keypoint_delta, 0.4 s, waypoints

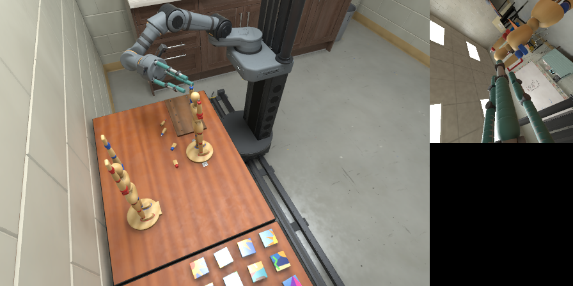R -105 569 706, 79 -7 -61, 6 100 -3, 38. Base. Camera 920, 0 79 61, 100 0 0

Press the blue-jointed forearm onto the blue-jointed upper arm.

R479547530530607532490599563
